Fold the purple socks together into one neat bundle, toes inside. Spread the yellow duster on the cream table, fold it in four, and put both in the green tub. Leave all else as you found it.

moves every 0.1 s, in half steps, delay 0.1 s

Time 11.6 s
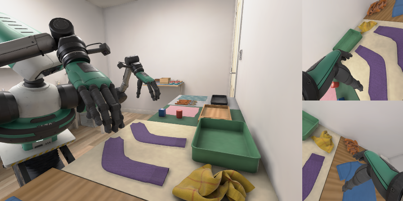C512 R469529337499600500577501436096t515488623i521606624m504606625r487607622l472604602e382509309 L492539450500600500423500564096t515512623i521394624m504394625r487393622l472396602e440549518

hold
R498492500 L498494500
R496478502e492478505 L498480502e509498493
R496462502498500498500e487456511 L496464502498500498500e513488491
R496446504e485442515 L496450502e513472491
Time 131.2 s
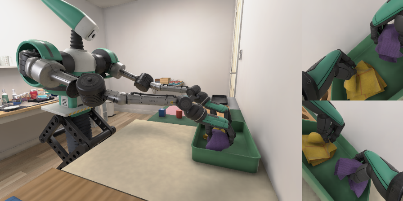C512 R563575387524597499597476495024t515527625i521568625m504566625r487561621l472563609e446519390 L583575422521597486419525553000t513462624i520447626m502448626r487453621l472451609e487524493

R500520502 L504522500
R500508500t500502500m500499500 L500510500
hold
Rl500499500
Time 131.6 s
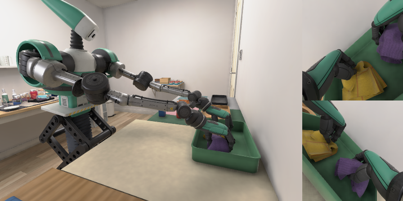C512 R563581387524597499597476495024t515528625i521568626m504565625r487561621l472563609e447518395 L584580422521597486419526553000t513462624i520447626m502448626r487453621l472451609e486522488

Rt501502499i500498500m500499500r500499500 L500500500
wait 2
Rt500494501i500507501m500508501r500509502l500507501 L500500500500500498500
R500498500t500478501i500521501m500520501r500521503l498519501 L502500500498500496500
R500496500t500469500i500529500m500525501r500534500l499528498 L506502500496500494500
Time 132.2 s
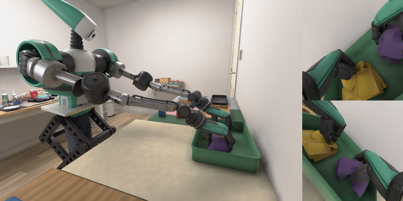C512 R563581387524597499597476495026t515527625i521569626m504566626r487562622l472564610e447518395 L584580421522597486419526553000t513462624i520447626m502448626r487453621l472451609e486522488

Rt500475499i500522499m500524499l498526496 L506502500495500492500
R500496500i500511498m500515498r501515498l501515496 L506502498495500490500
Rr501507499l503506498 L508504499493498491500
R500496500l502504498 L508502497493498491500
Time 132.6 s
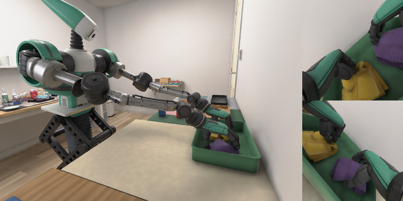C512 R563580387524597499597476495085t515497625i521597626m504596626r487595622l470595607e447518395 L585581421527595483421532552000t513462624i520447626m502448626r487453621l472451609e486523488

R500496500m500501500r500502499 L508502499493500491500
R500494500 L508502499493500491500
L508504499493500491500t505470486
R500496500e499496490 L508502497493500491500t504480492i500511496m502504497r499493501l499494501
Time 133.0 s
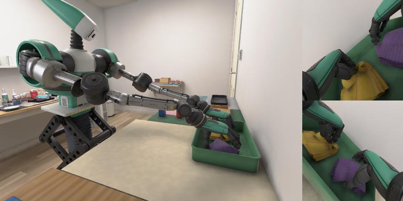C512 R564579387524597499597476495088t515495624i521598625m504598625r488599621l472598606e447518394 L587581421533592478423540550000t514462624i520447626m502448626r487453621l472451609e485524488

Re499496490 L508500499495500490500t502501499i501493499m501490499r499484501l498485501
R500498500 L508498499495500492500t501517501i501484500m501485500r499477500l500478500e499492488
L506494498496500494500t501520501i500481499m501481500r500484500l501484500
L506488498496498494500t500520501i500485500m501487500r501492499
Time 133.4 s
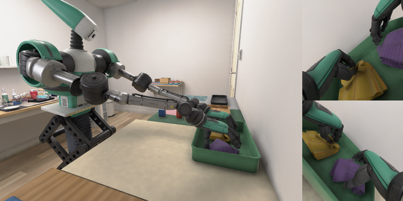C512 R564579387524597499597476495088t515495624i521598625m504598625r488599621l472598606e447518393 L589581420538589475426546549010t515465624i521440626m504440625r486438622l471436610e485524486

R498498500 L504490500498498496500t500514499i500494499r501494500l501494499
L504490500498500496500t500510499i500499500r501496500
L504490498498500496500
L504492498498500496500
